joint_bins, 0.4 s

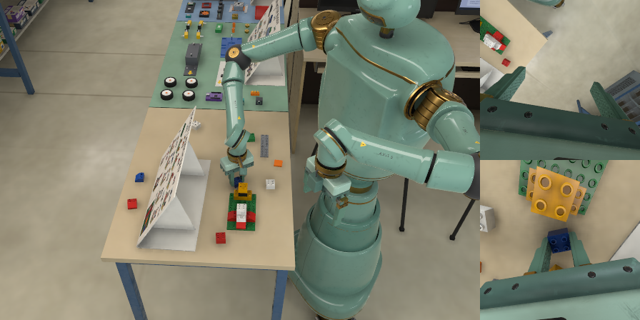R joints 70 35 -110 92 -133 70 -41, 406 -187 22, 0 -1 -100, 100 -1 0, 31. L joints 120 57 -108 114 139 -107 89, 411 269 375, 0 0 -100, 0 100 0, 110. Torso joints 424. Base. Camera 922 790 1213, -34 -63 -70, -88 47 0

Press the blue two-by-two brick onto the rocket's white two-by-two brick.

152 133 137 155 132 159 152 45 128 128 128 128 128 128 128 255 128 128 128 128
